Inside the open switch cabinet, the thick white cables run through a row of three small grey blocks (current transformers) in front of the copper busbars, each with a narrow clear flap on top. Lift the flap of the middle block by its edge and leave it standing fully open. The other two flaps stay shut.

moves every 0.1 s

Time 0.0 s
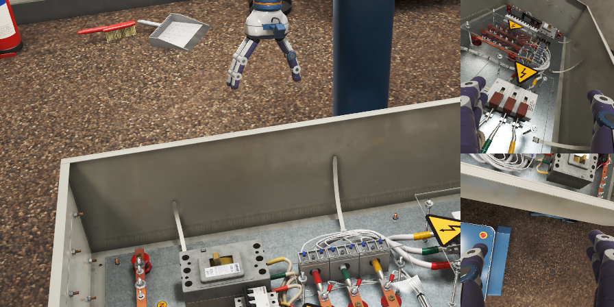C539 R499703568490595471408480466126t500425646i512574647m488574647e441602612 L622719512416552486467469589126t500575645i512426647m488426647e653628576

R493496506 L497498511501499500500
L497501515
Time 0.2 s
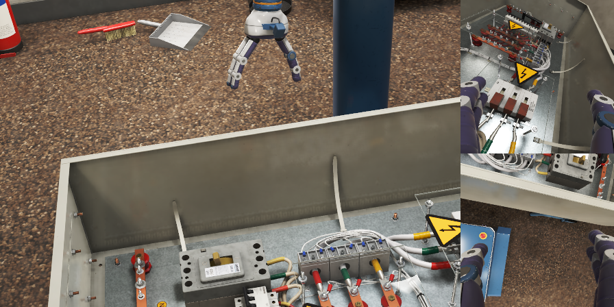C539 R499703568490595471408480466126t500425646i512574647m488574647e442600610 L622719513416552486466469589126t500575645i512426647m488426647e653627576

hold
R493496505
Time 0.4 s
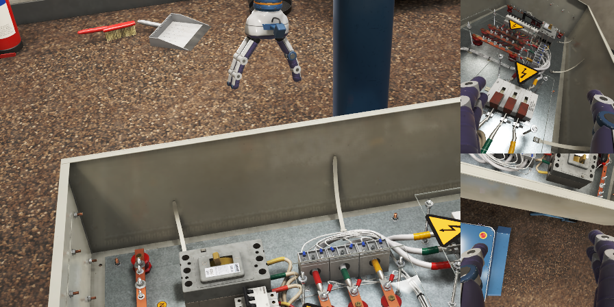C539 R499703568490595471408480466126t500425646i512574647m488574647e442599608 L622720513416552486466469589126t500575645i512426647m488426647e653627576

hold
hold
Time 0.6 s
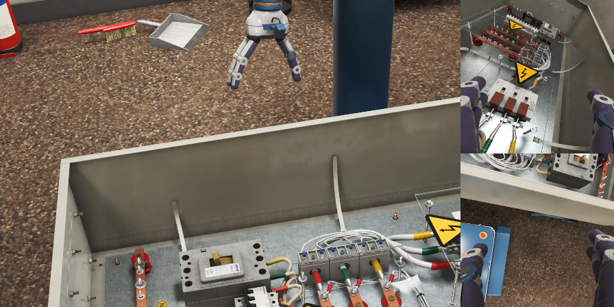C539 R499703568490595471408480466126t500425646i512574647m488574647e442599608 L622720513416552486466469589126t500575645i512426647m488426647e653627576

hold
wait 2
R493496505500499500500t500501500i500499500m500499500
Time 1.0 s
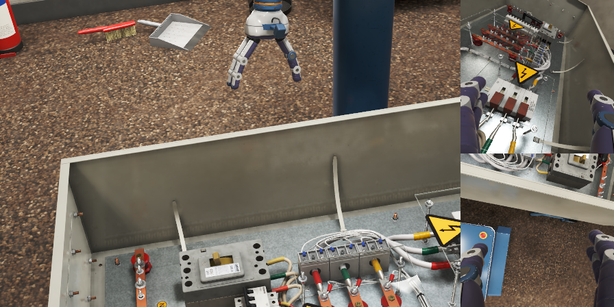C539 R499703568490595471408480466126t500425646i512574647m488574647e442599607 L622720513416552486466469589126t500575645i512426647m488426647e653627576

R494496499499498500500t500512500i500488500m500488500
R497496492499497500500
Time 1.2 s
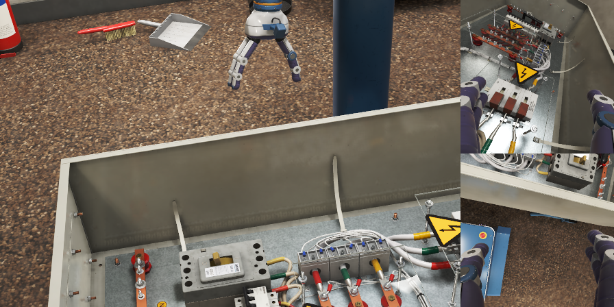C539 R499703567490595471409480465124t500429646i512570647m488570647e444596604 L622719513416552486466469589126t500575645i512426647m488426647e653627576

R499495485498495500500t500510499i500490499m500490499
R500493478496493499500t500507499i500490499m500490499
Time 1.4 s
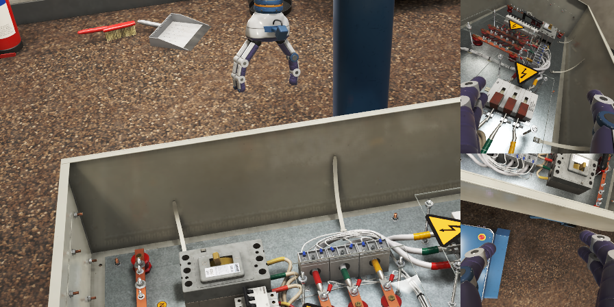C539 R500703564491595469410479463107t500437646i512561647m488561647e450588594 L622720513416552486466469589126t500575645i512426647m488426647e653627576

R501491471494490499500t500506500i500489500m500489500
R502490464492488500500t500506500i500488500m500488500
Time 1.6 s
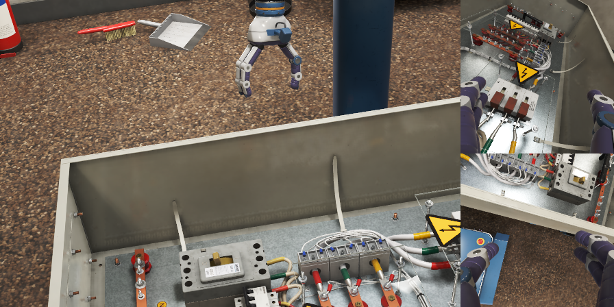C539 R501701557493593465412478458097t500441645i512555646m488555646e453584590 L622720513416552486466469589126t500575645i512426647m488426647e653627576

R505492460492486501500t500506500i500488498m500488498
R509496456492485502500t500507500i500488494m500488494
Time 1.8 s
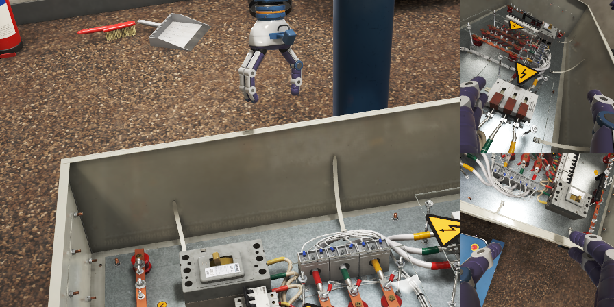C539 R502700548496591459417475451085t500445646i512547646m488547646e462578582 L622719513416552485466470589126t500575645i512426647m488426647e653627576

R513501454493483504500t500508500i500494497m500494497
R516506453493480505500t500509499i500495494m500495494
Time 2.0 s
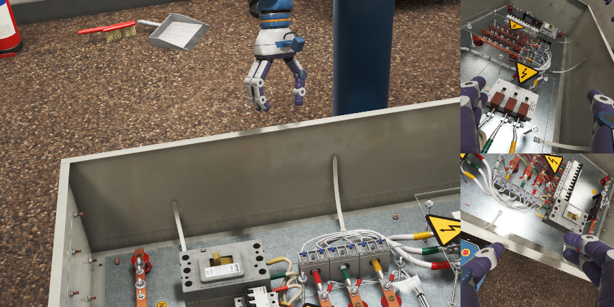C539 R506700538499589454424470443074t500449646i512540642m488540642e475573574 L622720513416552485466469589126t500575645i512426647m488426647e653627576

R518513455494479507500t500509495
R519521458495479508500t500508494i500499499m500499499
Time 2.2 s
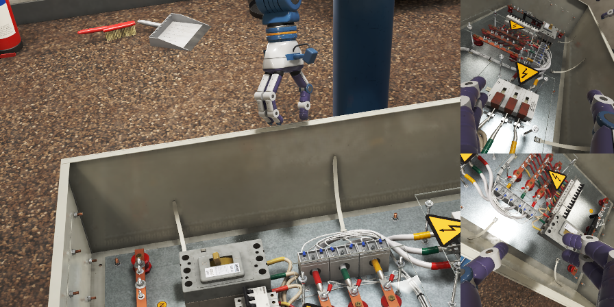C539 R510703528501587451434464434066t500455644i512538639m488538639e488573566 L622719513416552485466470589126t500575645i512426647m488426647e653627576

R521528460495479508500t500505501i500496498m500496498
R522533464496479508500t500500501i500500499m500500499
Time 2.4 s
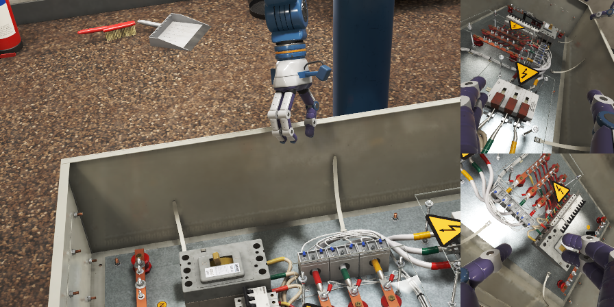C539 R514709519504586449447458426061t500459641i512538639m488538639e501578560 L622719513416552485466470589126t500575645i512426647m488426647e653627576

R522537469496480509500t500502498i500499500m500499500
R521540473496481509500t500508497i500497500m500497500
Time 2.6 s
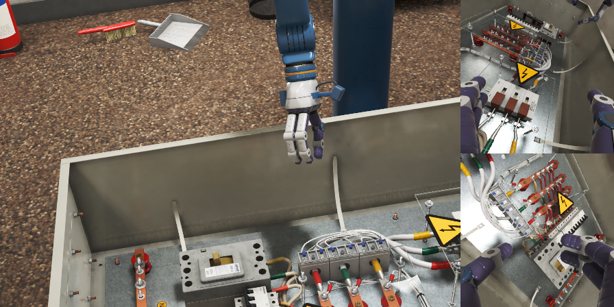C539 R519716512506585448461454420060t500460642i512537639m488537639e510585556 L622719513416552485466470589126t500575645i512426647m488426647e653627576

R520543478497482509500t500502496i500501500m500501500
R519544481497483510500t500499497
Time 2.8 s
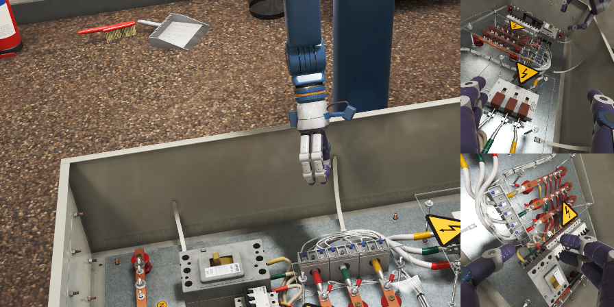C539 R523725506507585447475450417054t500464640i512535639m488535639e517595554 L622719513416552485466470589126t500575645i512426647m488426647e653627576

R518545485496484510500
R515543488496485509500
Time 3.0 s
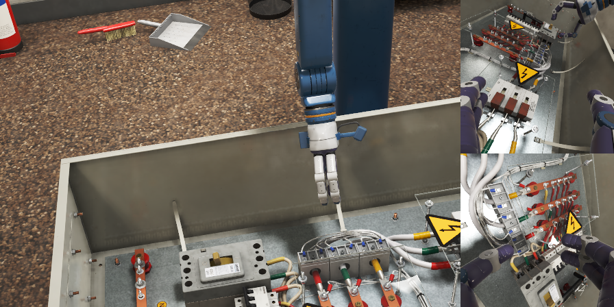C539 R528735502507584446489447416058t500462638i512537639m488537639e522605554 L622719513416552485466470589126t500575645i512426647m488426647e653627576

R510536492497488508500
R506530496497490507500
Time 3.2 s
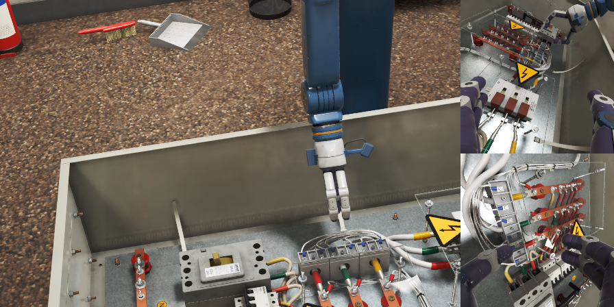C539 R530741501507583445497445416059t500461638i512537639m488537639e524614555 L622719513416552485466470589126t500575645i512426647m488426647e653627576

R504522498498493505500
R502514499498495504500
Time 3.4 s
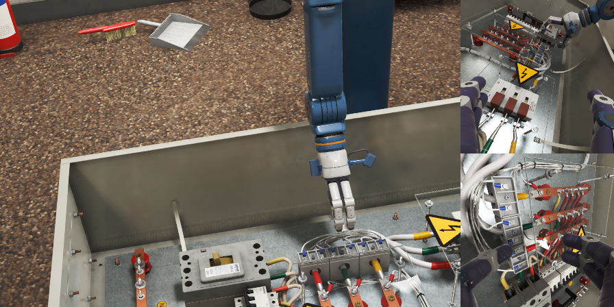C539 R531748499507583445506444417059t500461638i512538639m488538639e526620556 L622719513416552485466469589126t500575645i512426647m488426647e653627576

R501506500
R500501502
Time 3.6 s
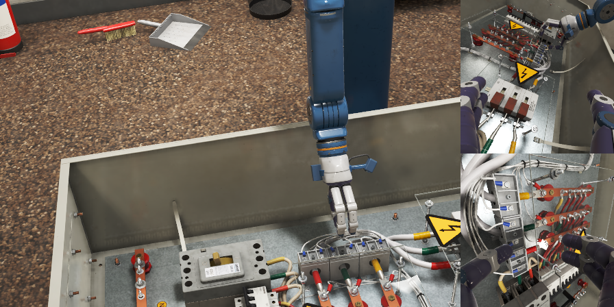C539 R532750499507583444509444418059t500461638i512538639m488538639e526622556 L622719513416552485466469589126t500575645i512426647m488426647e653627576

hold
hold
L497499512
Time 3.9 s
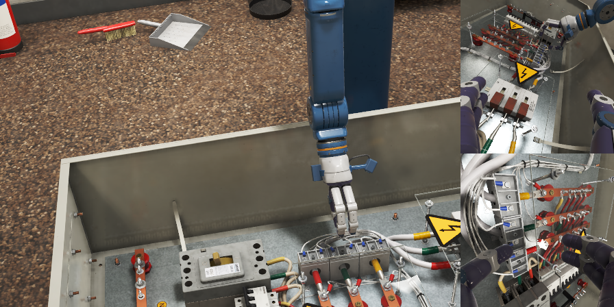C539 R532750499507582444509443418059t500461638i512538639m488538639e526622556 L622720513416552486466469589126t500575645i512426647m488426647e653627576

hold
R499498502
hold
R499498503
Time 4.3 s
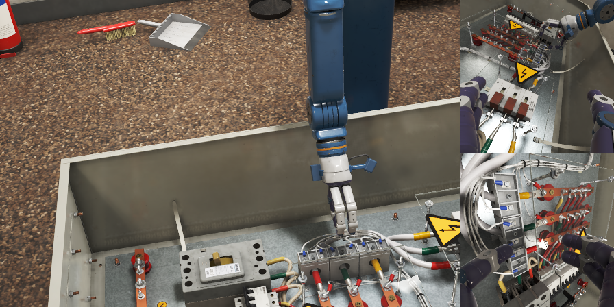C539 R532750499507582444509443418059t500461638i512538639m488538639e526622556 L622720513416552486466469589126t500575645i512426647m488426647e653627576

hold
hold
hold
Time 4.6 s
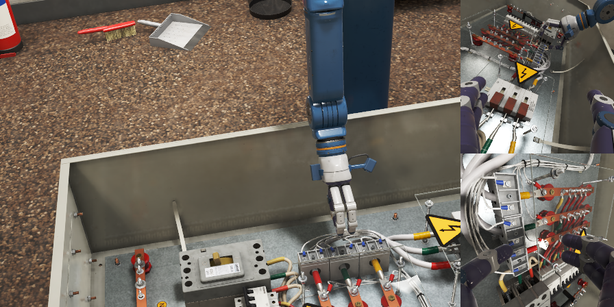C539 R531750499507582444509443418059t500461638i512538639m488538639e526622556 L622720513416552486466469589126t500575645i512426647m488426647e653627576

R500503502
R499509503
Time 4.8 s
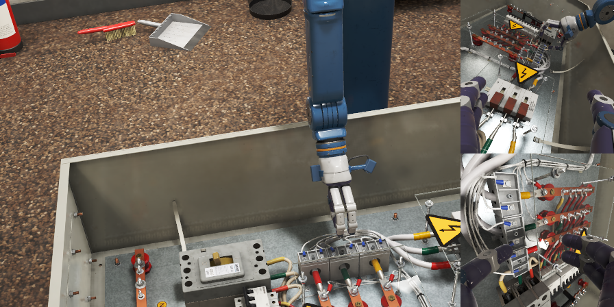C539 R531751499507582444509443418059t500461638i512538639m488538639e526623556 L622720513416552486466469589126t500575645i512426647m488426647e653627576

R499516504
R499520503
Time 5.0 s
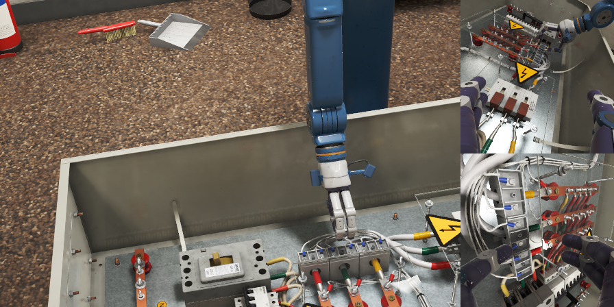C539 R531755500506583444509443418059t500461638i512538639m488538639e526626557 L622720513416552486466469589126t500575645i512426647m488426647e653627576

R500521503
R500518503
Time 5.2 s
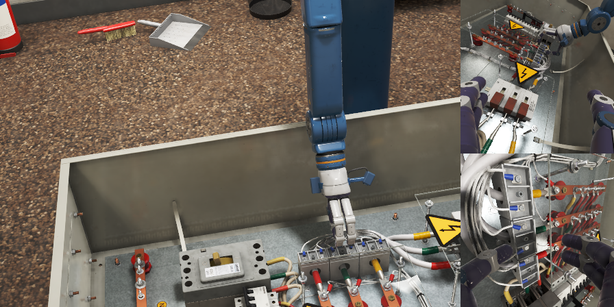C539 R531759500506583444509444418059t500461638i512538639m488538639e526632559 L622720513416552485466469589126t500575645i512426647m488426647e653627576

R500512501499500500500
R501506499498500500500
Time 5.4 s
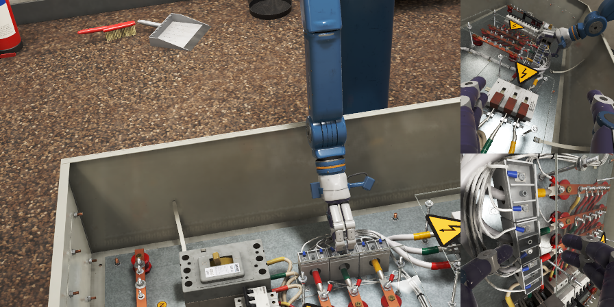C539 R531763499506582443509443418059t500461638i512538639m488538639e525636561 L622719513416552485466469589126t500575645i512426647m488426647e653627576

R501501497497500500500
R501498496497500499500
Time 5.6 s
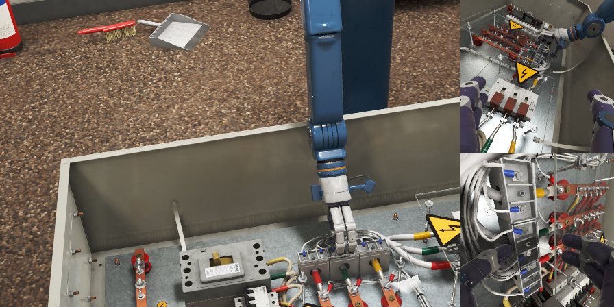C539 R531763498506581442509441420059t500461638i512538639m488538639e526638562 L622720513416552486466469589126t500575645i512426647m488426647e653627576

R501497495496500499500
R501496495496500500500
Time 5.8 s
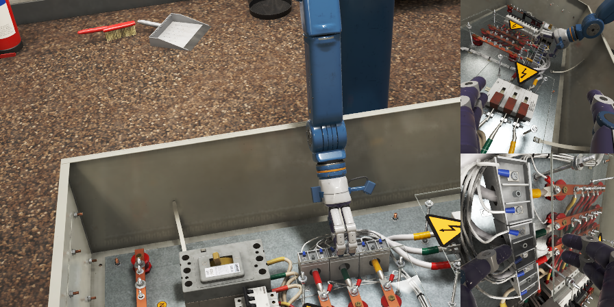C539 R532763497507580440509440420060t500460638i512538639m488538639e525639562 L622720513416552486466469589126t500575645i512426647m488426647e653627576

R501495495
R501494496
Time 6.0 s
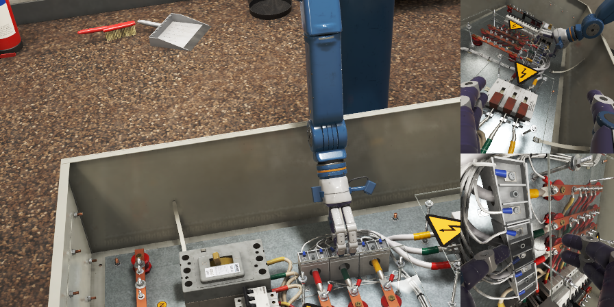C539 R532762497507579439509439421063t500457638i512538639m488538639e526639562 L622719514416552486466469589126t500575645i512426647m488426647e653627576

R501494496498500499500t500504500
R501493497t500506500
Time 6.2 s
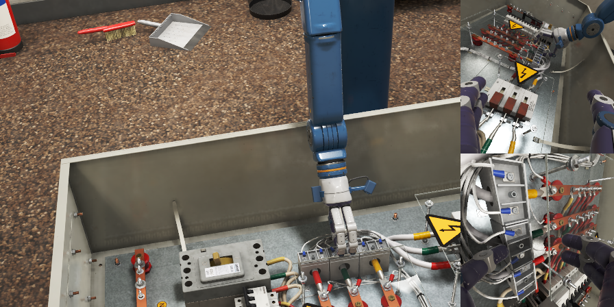C539 R532762496507579439509439421064t500456638i512538639m488538639e525638562 L622720513416552486466469589126t500575645i512426647m488426647e653627576

R501492497t500507500
R501491496498500500500t500509499
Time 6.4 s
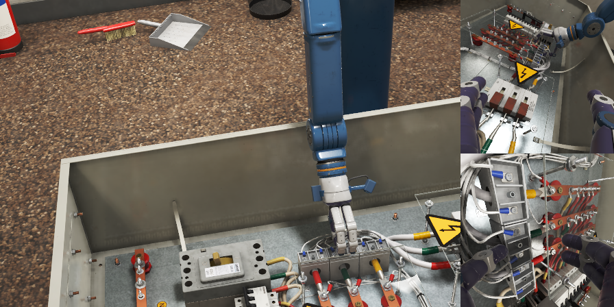C539 R532761496507579439509439422066t500455638i512538639m488538639e525638562 L622720513416552486466469589126t500575645i512426647m488426647e653627576

R501491496t500511499
R501491496t500513498
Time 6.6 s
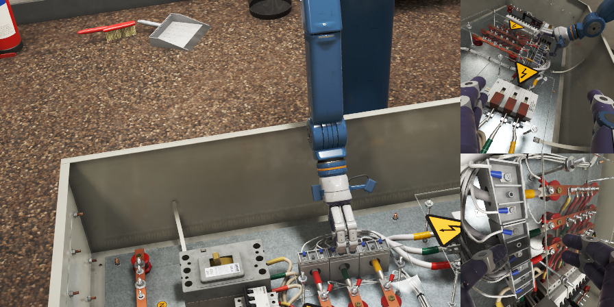C539 R532761496507579439509438422067t500453639i512538639m488538639e526637561 L622720513416552486466469589126t500575645i512426647m488426647e653627576

R501490496t500514497
R501489497t500516497
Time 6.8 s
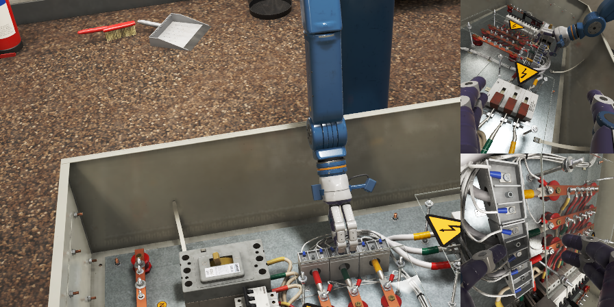C539 R532761496507579439509438422068t500453639i512538639m488538639e526637561 L622720513416552486466469589126t500575645i512426647m488426647e653627576

R501488497t500518496
R501486497t500519496
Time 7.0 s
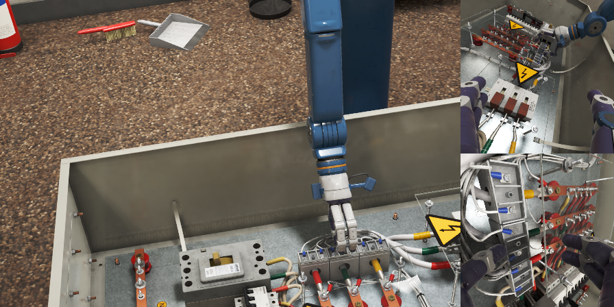C539 R532760496507578438509438422065t500456638i512538639m488538639e526636561 L622720513416552486466469589126t500575645i512426647m488426647e653627576

R501485496t500521495
R501488496
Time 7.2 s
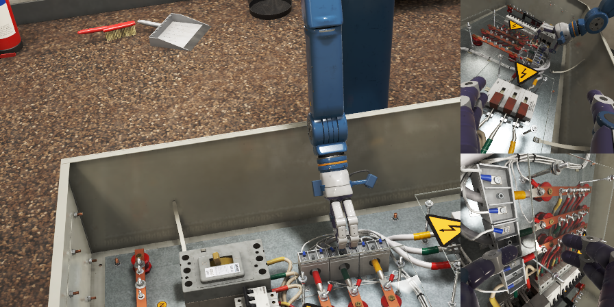C539 R532757495507578438509437423050t500470635i512538639m488538639e526633560 L622719513416552486466469589126t500575645i512426647m488426647e653627576

R500494500499500500500t500497501
R500493497498500500500t500490503
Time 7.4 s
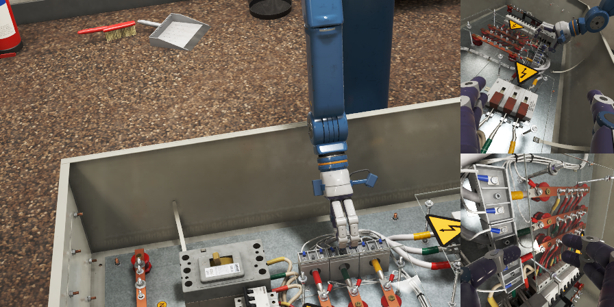C539 R532756494507577437509436423051t500469636i512538639m488538639e526632559 L622720513416552486466469589126t500575645i512426647m488426647e653627576

R500494496497500500500t500490503
R501494494496500499500t500494501
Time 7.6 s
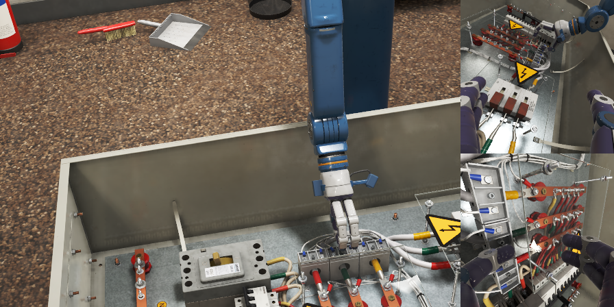C539 R532755492507576435509435425058t500463637i512538639m488538639e526632559 L622720513416552486466469589126t500575645i512426647m488426647e653627576

R501495494495500499500
R501496493495500499500
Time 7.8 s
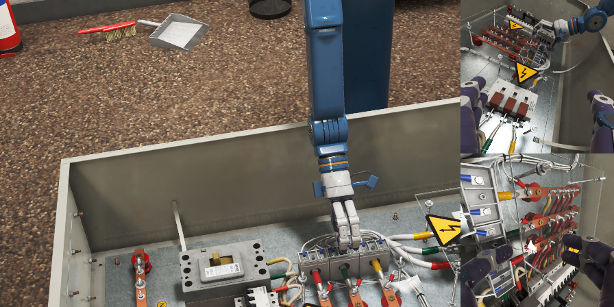C539 R532754491508574433508432427059t500461637i512538639m488538639e526633560 L622720513416552486466469589126t500575645i512426647m488426647e653627576

R501498495
R501498498498500500500
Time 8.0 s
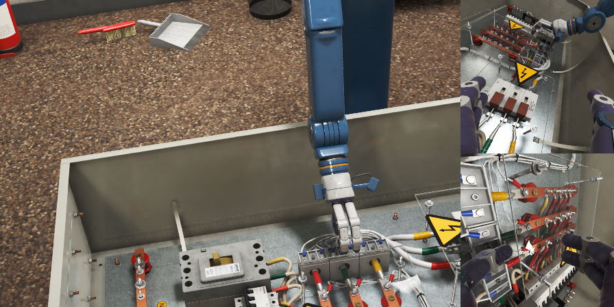C539 R533754489508573432508431428060t500460637i512538639m488538639e526635560 L622720513416552486466469589126t500575645i512426647m488426647e653627576

hold
R500498501
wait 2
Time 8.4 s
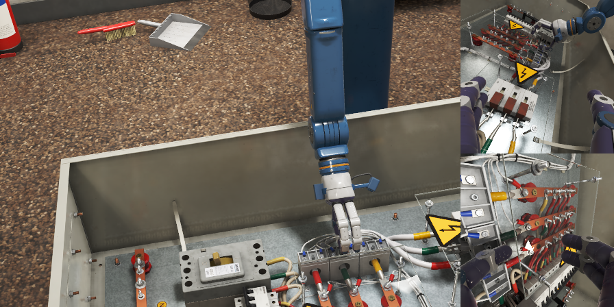C539 R533754489508572431508431428060t500460637i512538639m488538639e526635560 L622720513416552486466469589126t500575645i512426647m488426647e653627576

R499494506t500490509i500509508m500509508
R498489511t500478509i500524508m500524508
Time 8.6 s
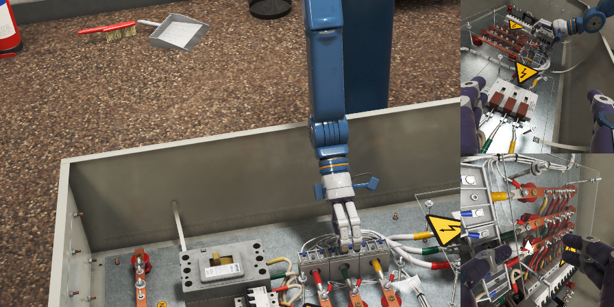C539 R533754489508572431508431428065t500458640i512540641m488540641e526634560 L622720513416552486466469589126t500575645i512426647m488426647e653627576

R498482515500500500500t500467506i500533506m500533506
R497473517501500500500t500475501i500522502m500522502
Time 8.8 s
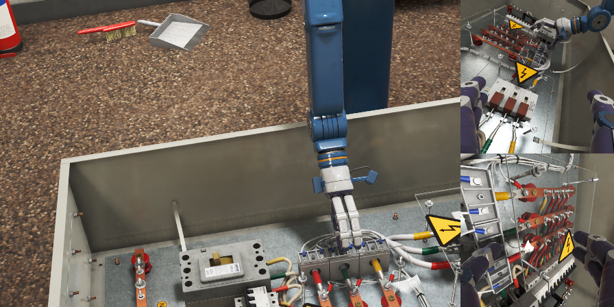C539 R532751492508572431508431428105t500438647i512561647m488561647e526629558 L622720513416552486466469589126t500575645i512426647m488426647e653627576

R498462514
R498452511501500500500i500505499m500505499
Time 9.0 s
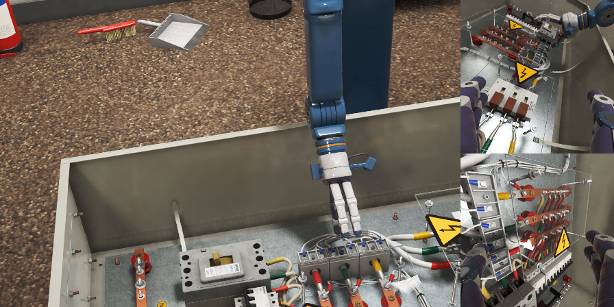C539 R532746495508573432508431428126t500426646i512570647m488570647e526621556 L622720513416552486466469589126t500575645i512426647m488426647e653627576

R499447507502500500500
R499448506
